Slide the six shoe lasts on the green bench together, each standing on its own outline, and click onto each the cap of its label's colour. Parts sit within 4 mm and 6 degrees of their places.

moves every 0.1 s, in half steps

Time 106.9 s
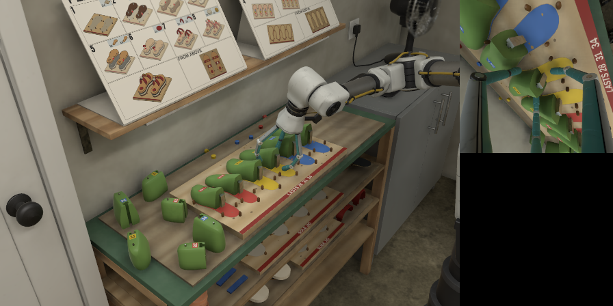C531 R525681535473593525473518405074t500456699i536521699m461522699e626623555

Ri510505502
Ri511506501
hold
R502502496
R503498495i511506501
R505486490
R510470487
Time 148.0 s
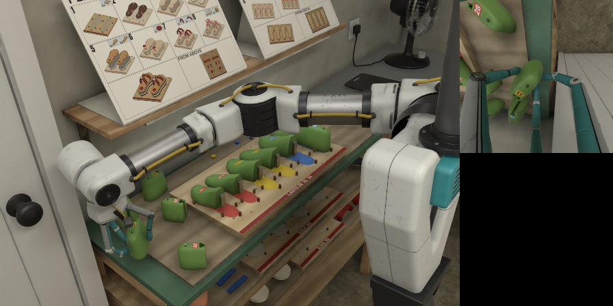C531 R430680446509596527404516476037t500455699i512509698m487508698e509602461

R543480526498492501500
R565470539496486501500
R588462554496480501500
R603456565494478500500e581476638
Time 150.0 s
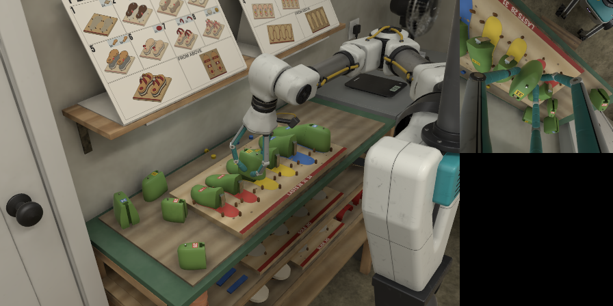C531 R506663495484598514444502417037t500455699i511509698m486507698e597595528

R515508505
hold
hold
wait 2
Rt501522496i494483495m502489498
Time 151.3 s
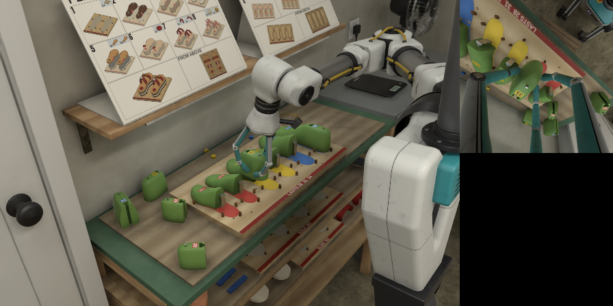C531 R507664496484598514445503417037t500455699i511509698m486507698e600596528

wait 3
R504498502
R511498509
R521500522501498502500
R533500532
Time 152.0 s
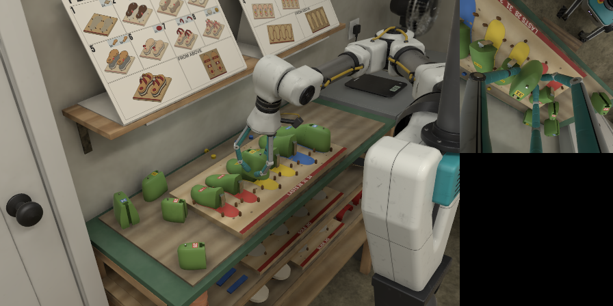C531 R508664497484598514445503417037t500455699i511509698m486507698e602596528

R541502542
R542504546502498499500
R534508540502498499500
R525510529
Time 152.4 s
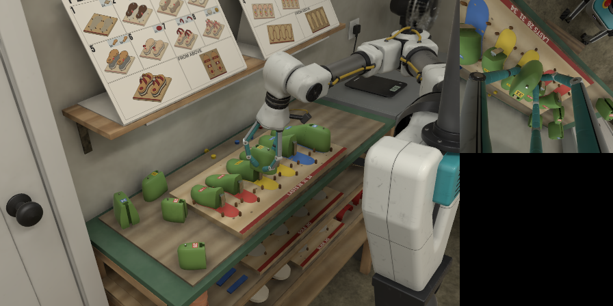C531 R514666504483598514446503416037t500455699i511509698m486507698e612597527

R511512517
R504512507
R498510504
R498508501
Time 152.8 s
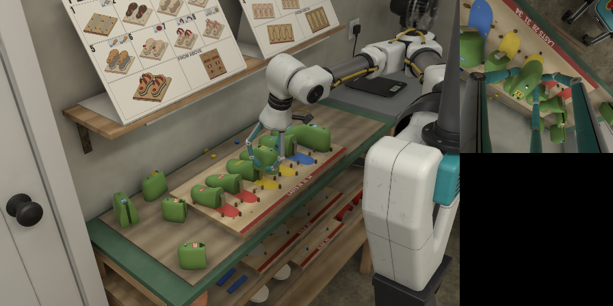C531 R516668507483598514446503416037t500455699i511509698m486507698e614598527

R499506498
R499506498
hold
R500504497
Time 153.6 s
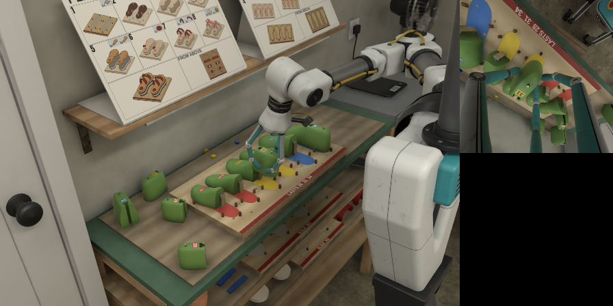C531 R516670507483598514446503416037t500455699i511509698m486507698e614599527

R499496498
R499494498
hold
R500494500
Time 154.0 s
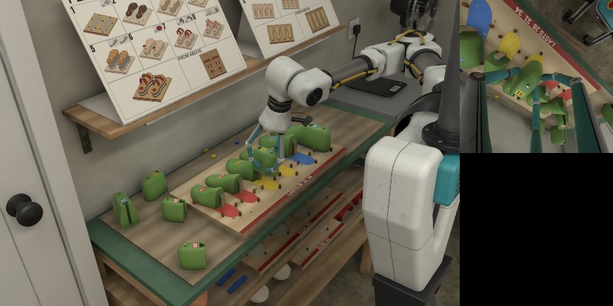C531 R516669507484598514446503416037t500455699i511509698m486507698e614598527

hold
R501496502
R502496499i494483495m503489497
R499498496
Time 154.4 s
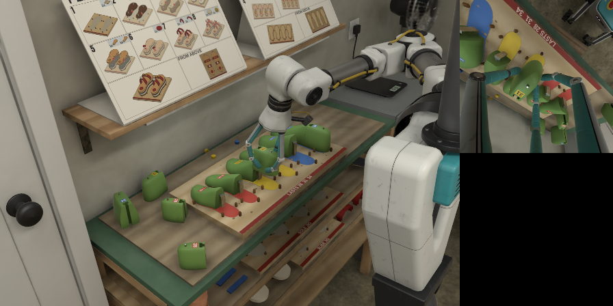C531 R516669508484598514446503416037t500455699i511509698m486507698e614598527

R498498494
R496498493
R496496493
hold
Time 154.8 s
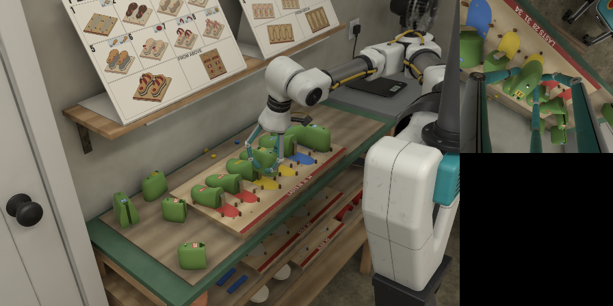C531 R515669507484598514446503416037t500455699i511509698m486507698e614599527

hold
R500498497
R502498499
R503498500
hold
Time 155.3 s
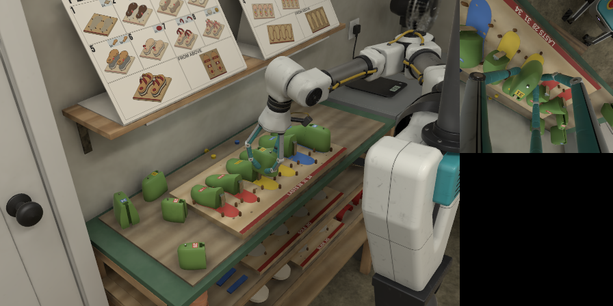C531 R515670507484598514446503416037t500455699i511509698m486507698e614599527

R502498499
R500500497
hold
hold
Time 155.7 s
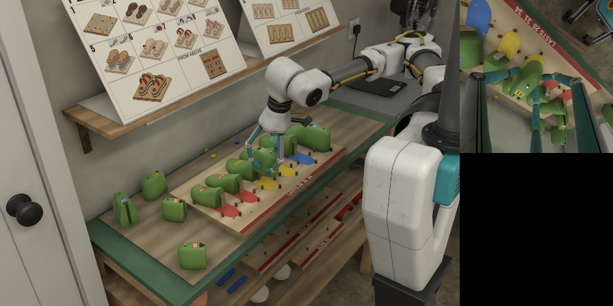C531 R516670507484598514446503416037t500455699i511509698m486507698e614599527

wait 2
R500500497
R500502497
R500510497
R500516497
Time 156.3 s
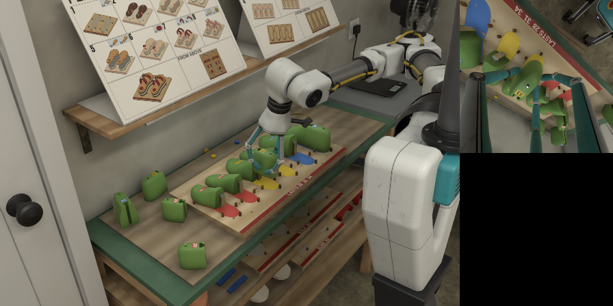C531 R516671507484598514446503416037t500455699i511509698m486507698e614599527

R502524496
R502528496e510508499
R502532496
R502532496
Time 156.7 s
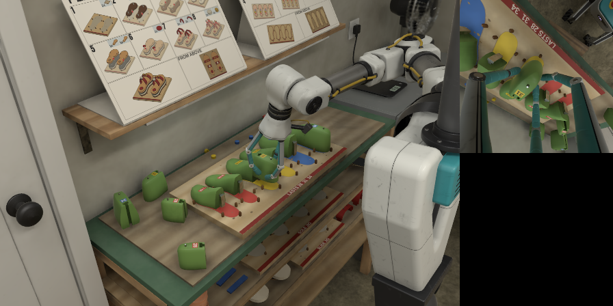C531 R516675507483598514446503416037t500455699i511509698m486507698e614601527

R502530496
R500524497
R500516497
R500510497t500516498i494491497m503492498
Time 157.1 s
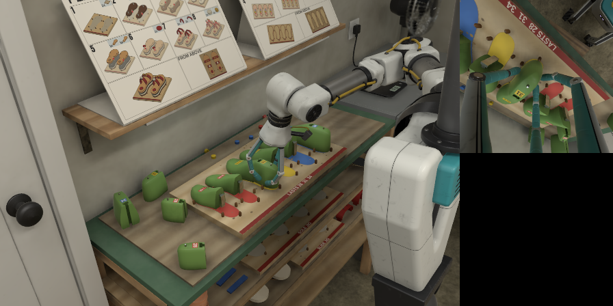C531 R516680507484598514446503416037t500455699i511509698m486507698e614603527

Rt500506499i499496499m501497499
Rt500499500i501500500m499500500
Rt500499500i502500500m499500500
Rt500498500i503500500m498501500
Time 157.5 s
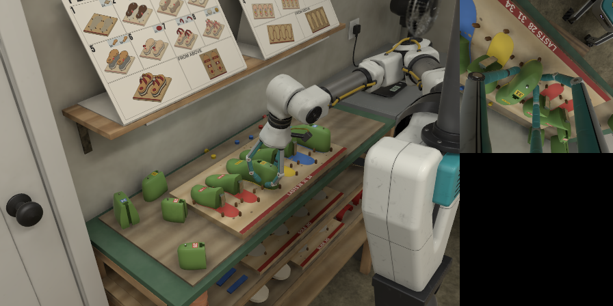C531 R516681507483598514446503416040t500453699i512510698m485508698e614603526

Rt500498500i503501500m497501500
Rt500495500i508503500m492504500
Rt500490501i518509501m483510501
Rt500486501i526513501m475515501
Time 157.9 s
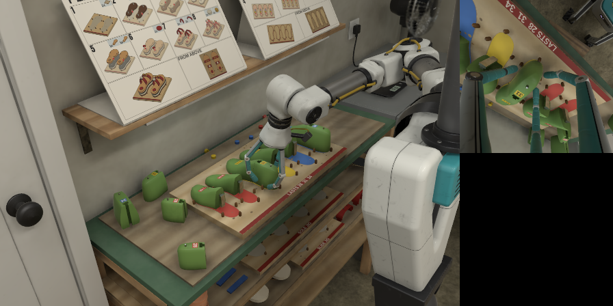C531 R516681507484598514446503416056t500447699i521514698m477512699e614603526

Ri523512501m479513501
Rt500495500i515507500
Rt500501500i506503500
Rt500503500
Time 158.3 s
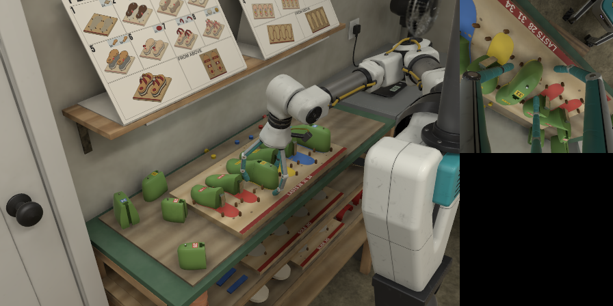C531 R516681507484598514446503416096t500438700i544525699m456525700e614603526

Rt500504500
Rt500504500
Rt500504500
Rt500505500
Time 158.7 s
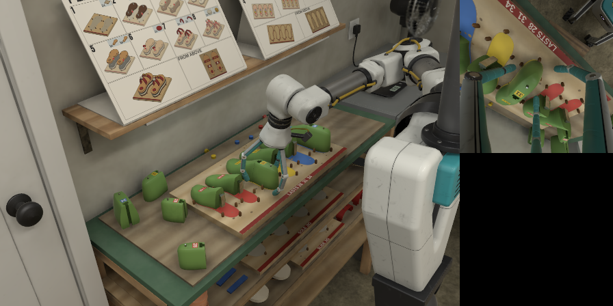C531 R516681507484598514446503416093t500443700i544525699m456525700e614603526

Rt500505500
Rt500505500
hold
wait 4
R500494497
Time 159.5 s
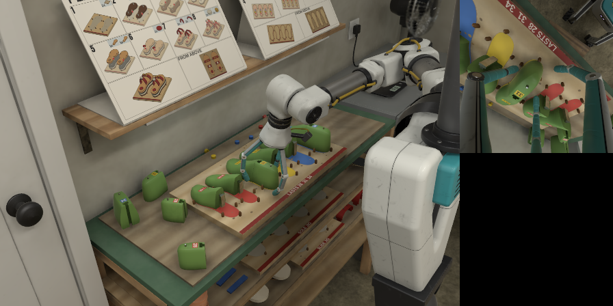C531 R516681507484598514446503416089t500449700i544525699m456525700e614603526

R500486497
R500468497
R503448500498502501500
R512428508497512500500
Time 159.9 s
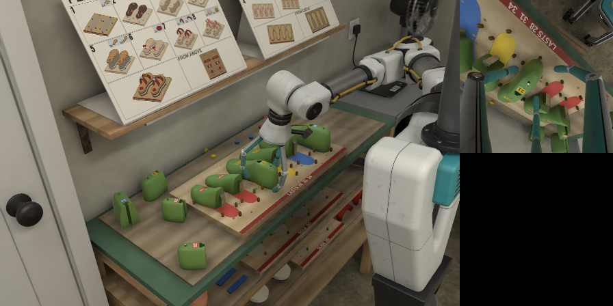C531 R516677507483598514446503416089t500449700i544525699m456525700e614602527

R521416516494522500500t500503500i498499500m502499500
R520420514490538501500i496498500m504498500
R510434502487552500500t500509499i489493499m511494499e508468501
R485458473486564502500t500501500i498499500m502499500
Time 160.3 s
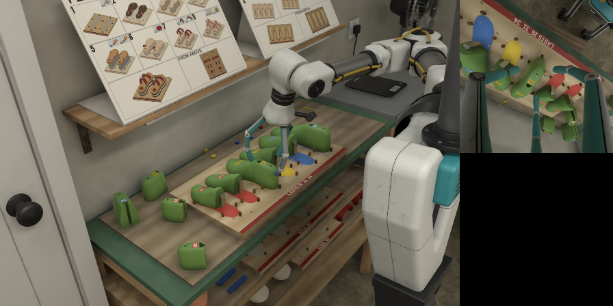C531 R519665510485598512432499426080t500453699i540523699m460523699e617597526

R459476443486570502500i502501500
R436492415487574503500t500497500
R423500400487576503500i502501500
R418504394487576503500e371508500
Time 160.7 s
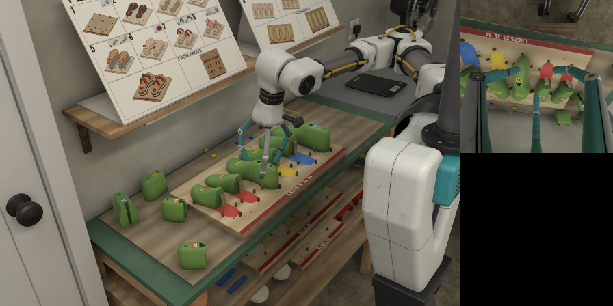C531 R511663499488599510409493459081t500453699i541524699m460523700e603596528

R415506391487576503500e370506492
R417506390490576503500
R417506390490576503500
R417506390490576503500
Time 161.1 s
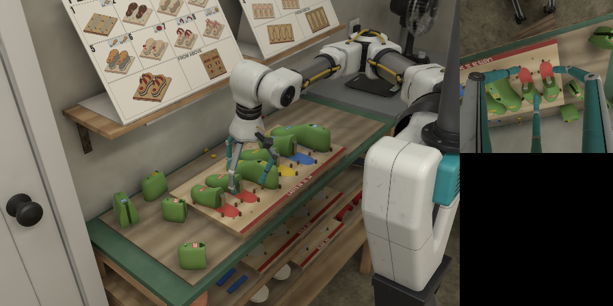C531 R500664484491599508401491495081t500453699i541524699m460523700e581597526

R415506391490576503500
R415506391491576502500
R416506393491576502500e381512449
R420506397491576502500e392510447
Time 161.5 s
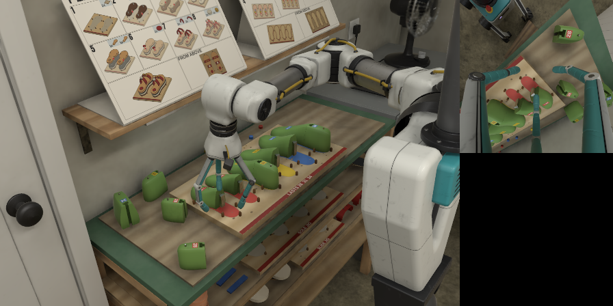C531 R484666465493600507409491541081t500453699i541524699m460523700e559599518

R428506406491576502500
R438506421491576502500
R450508438492576499500
R461508454492576499500
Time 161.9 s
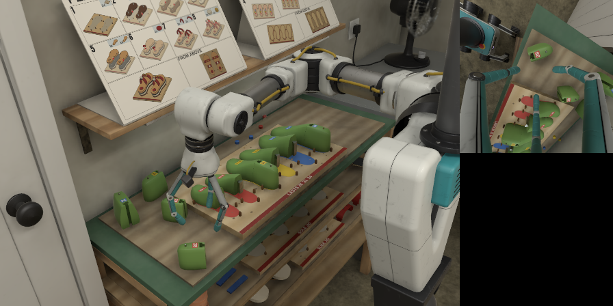C531 R474667451495600504434494575081t500453699i541524699m460523700e545601510

R469510463493576498500
R473510468493574498500
R475512471495570497500
R479514476496560498500
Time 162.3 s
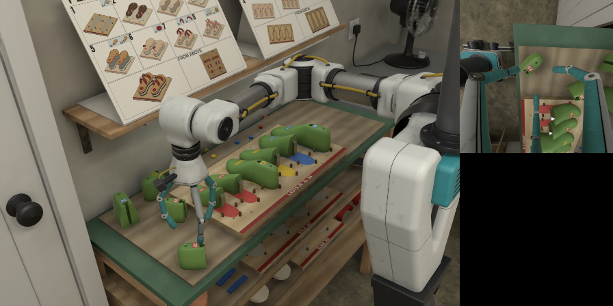C531 R469669446498600502470498595081t500453699i541524699m460523700e539604505

R483518480496550498500e486512486
R488518486497532500500
R494516492499520498500
R498510494500508500500
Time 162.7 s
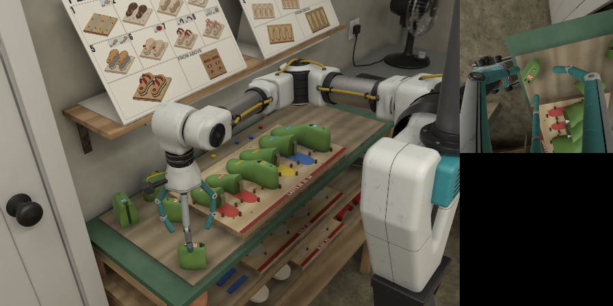C531 R467672443500600500492500600081t500453699i541524699m460523700e537606503

hold
hold
hold
R500504500
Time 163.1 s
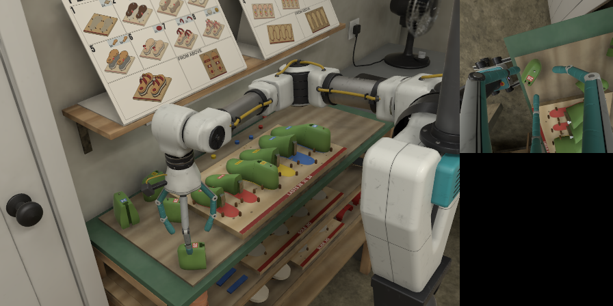C531 R467673443500600500493500600081t500453699i541524699m460523700e537606503

R500512500500502500500
R500526500500504500500
R500538500500506500500
R500548500
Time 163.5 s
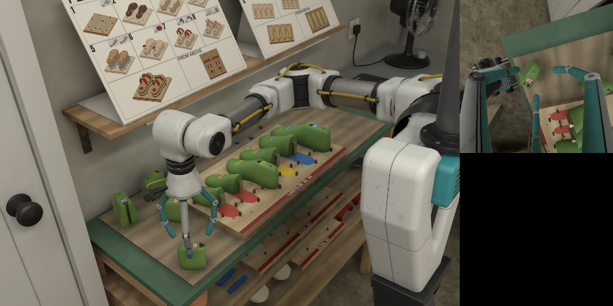C531 R467677444500600500495500600081t500453699i541524699m460523700e537608503

R500554500
R500550500
R502542499
R500528497
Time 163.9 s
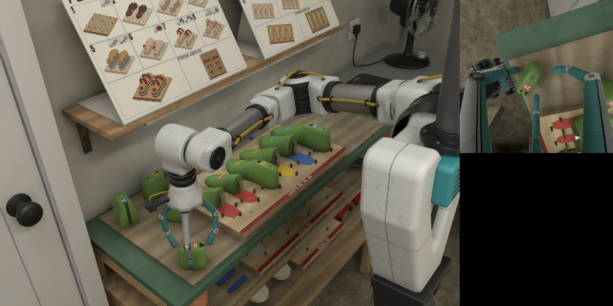C531 R467685444500600500496500600081t500453699i541524699m460523700e538613502

R500518497
hold
R500504497
hold
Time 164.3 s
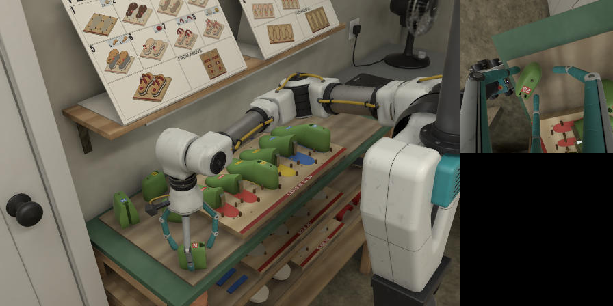C531 R467687444500600500496500600081t500453699i541524699m460523700e538614502

Rt500503500i498499500m503499500
Rt500505500i496498500m504498500
Rm504497500
Rt500505500i496498500m504497500
Rt500505500i496498500m504497500
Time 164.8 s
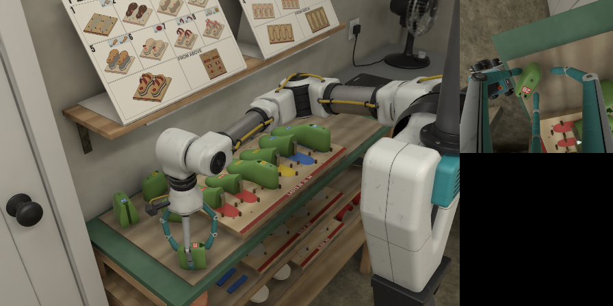C531 R467687444500600500496500600072t500458699i537522699m464521700e538614502

Rt500505500i496498500m505498500
Rt500499500i496498500m505498500
Ri496497500m505498500
Ri496497500m505497500
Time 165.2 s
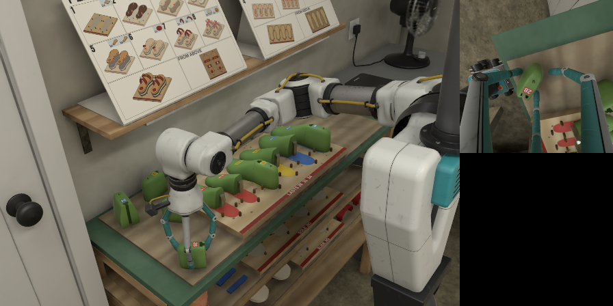C531 R467687444500600500496500600062t500459699i532518699m470518700e538614502

Ri496497500m505497500
Ri496498500m505497500
Ri496498500m505497500
Ri496498500m505497500
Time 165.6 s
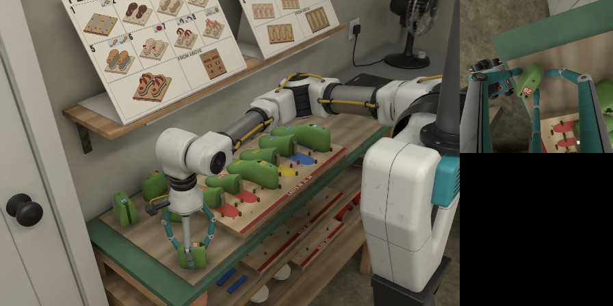C531 R467687444500600500496500600054t500459699i527516699m476514700e538614502

Ri496498500m505497499
Ri496498500m505497499
Ri496498500m505497500
Ri496498500
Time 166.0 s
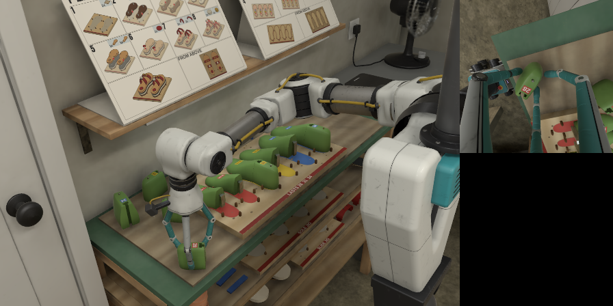C531 R467687444500600500496500600047t500458699i522513699m481512700e538614502

Ri496498500m499500500
Ri496498500
Ri496498500
Ri496498500
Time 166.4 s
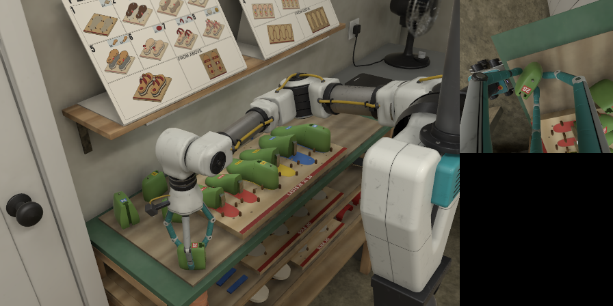C531 R467687444500600500496500600045t500458699i518511699m480512699e538614502

R500498497i496498500
Ri496497500
Ri499499500m501499500
Rt500507499i493495497m509495497
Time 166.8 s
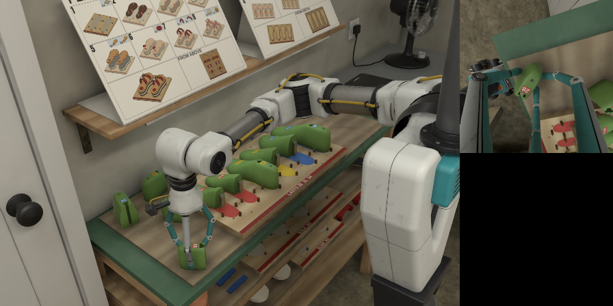C531 R467687444500600500496500600043t500458699i515509700m480512699e538614502

Rt500514498i485491494m516490495
Rt500518497i480488492m519488493
Rt500518497i484487493m512491495
Rt500521496i488485494m509490496
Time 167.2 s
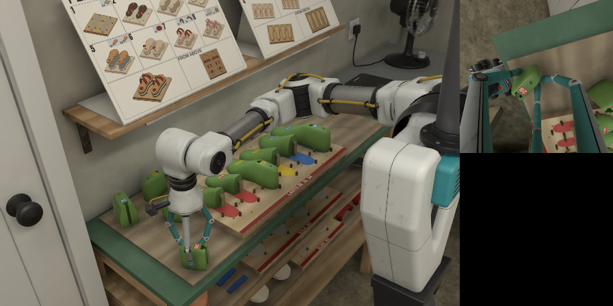C531 R467687444500600500496500600030t500460699i507509697m490509697e538614502

Ri491484494
Rt500519497m507489497
Ri492483495
hold
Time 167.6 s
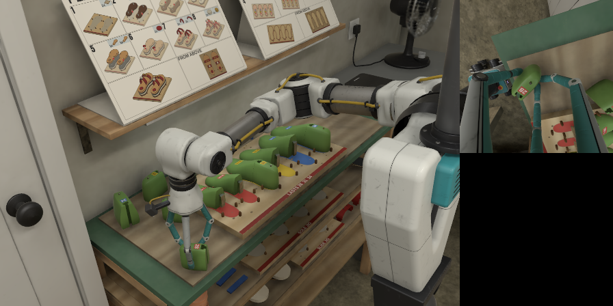C531 R467687444500600500496500600030t500460699i507508698m490508697e538614502

R500494497i492482494m506489496
R500490497
R500480497i493482494m505489497
R500472497
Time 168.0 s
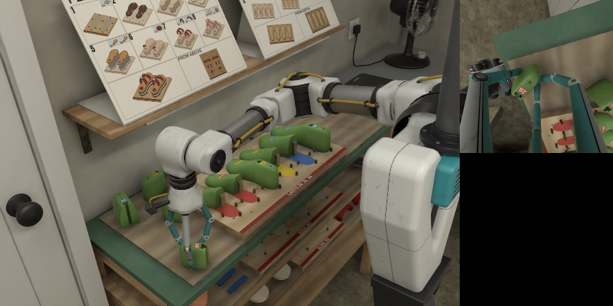C531 R467685444500600500496500600030t500459699i508507698m490508697e538614502

R500466497t500520496i493482494m503489497
R500464497
R499468498
R500476497i494482494m502489498
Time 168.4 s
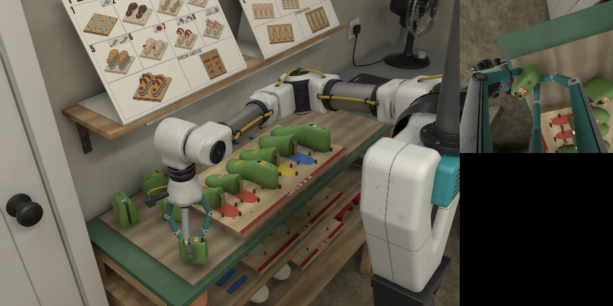C531 R467680444499600500496500600030t500459699i508507698m490507697e538611502

R500486497
R500492497
hold
Ri495483495
Rm502489497
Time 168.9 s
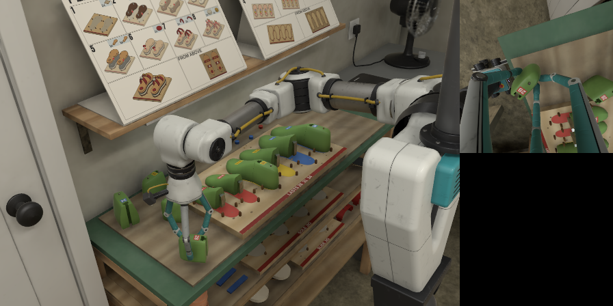C531 R467679444500600500496500600030t500458699i508507698m489507697e538611502

hold
R502498499500498500500t500521496i495484495m501488498
R504496499500492500500
R510494502500480500500e506488508
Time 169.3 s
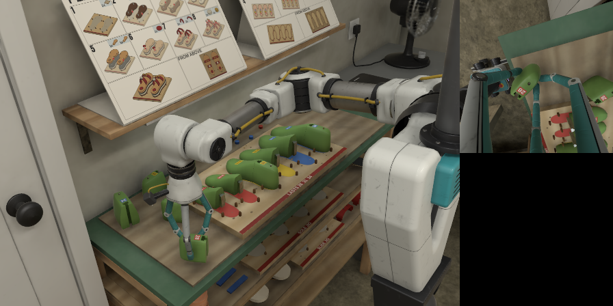C531 R467679444500600500494500600030t500458699i507507698m489506698e538611503

R515490505502466499500
R522488507502452499500
R528486511503440500500
R532484512501432502500
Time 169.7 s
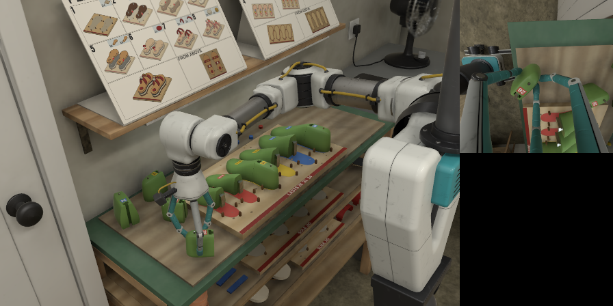C531 R471678446499600501468499595030t500458699i507507698m489506698e540608505

R533484514500428500500
R533484514502428499500
R532484512502428499500
R532482512502428499500
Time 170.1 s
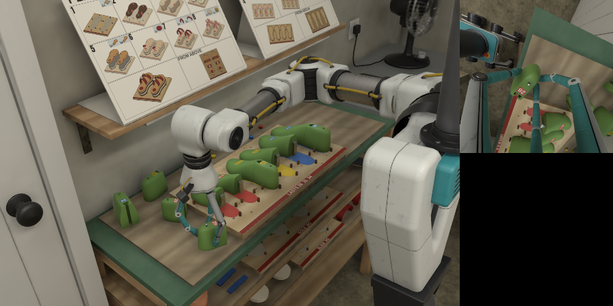C531 R476676449499600501433498574030t500458699i507507698m489506698e544606509

R533482514502426499500e527478522
R533482514502426499500
R534484513502426499500
R533484511502428499500
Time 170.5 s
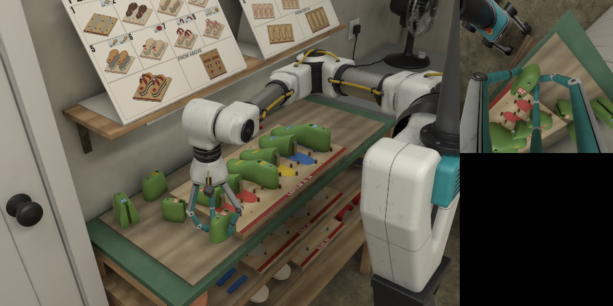C531 R481673451499600501409498542030t500458699i507507698m489506698e549603512

R532484512503428497500
R532484512503426497500
R533484514503426497500
R534482513502426499500
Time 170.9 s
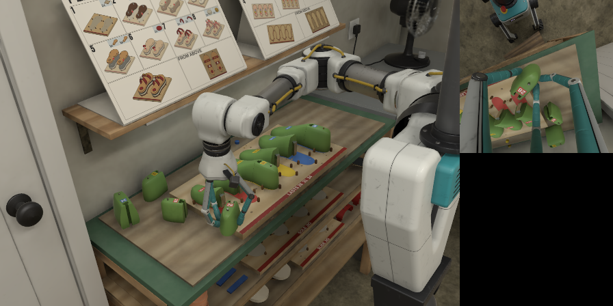C531 R486671453499600502400498507030t500458699i507507698m489506698e553601515

R534482513502428499500
R533482514503428497500e535482520
R532484512503426497500e534480518
R532484512503426497500
